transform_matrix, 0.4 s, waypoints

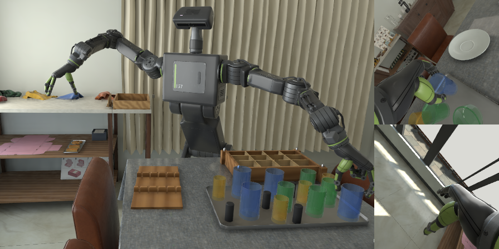R 355 -524 1008, 0 0 -100, 78 -63 0, 96, tips 15 -12 123, 21 106 124, 4 106 125, -13 107 122, -28 104 102. L 498 682 844, 0 -1 -100, 1 -100 1, 60, tips 15 -9 124, 24 -84 125, 6 -84 125, -10 -40 66, -21 -39 60. Base. Camera 1437 520 1219, -91 -35 -24, -37 93 4
right matrix: 0.625 0.780 0.001 0.355 0.780 -0.625 -0.001 -0.524 0.000 0.002 -1.000 1.008; gripper: 0.096; thumb: 0.015 -0.012 0.123; index: 0.021 0.106 0.124; middle: 0.004 0.106 0.125; ring: -0.013 0.107 0.122; little: -0.028 0.104 0.102
left matrix: 1.000 0.009 0.000 0.498 0.009 -1.000 -0.006 0.682 0.000 0.006 -1.000 0.844; gripper: 0.060; thumb: 0.015 -0.009 0.124; index: 0.024 -0.084 0.125; middle: 0.006 -0.084 0.125; ring: -0.010 -0.040 0.066; little: -0.021 -0.039 0.060
base: 0.000 0.000 0.000

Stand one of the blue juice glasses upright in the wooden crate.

right matrix: 0.622 0.783 0.001 0.356 0.783 -0.622 0.000 -0.524 0.000 0.001 -1.000 1.008
left matrix: 1.000 0.020 -0.005 0.497 0.020 -1.000 -0.002 0.682 -0.005 0.002 -1.000 0.844; gripper: 0.038; thumb: 0.016 -0.025 0.123; index: 0.023 -0.074 0.124; middle: 0.006 -0.075 0.124; ring: -0.010 -0.040 0.064; little: -0.021 -0.039 0.058
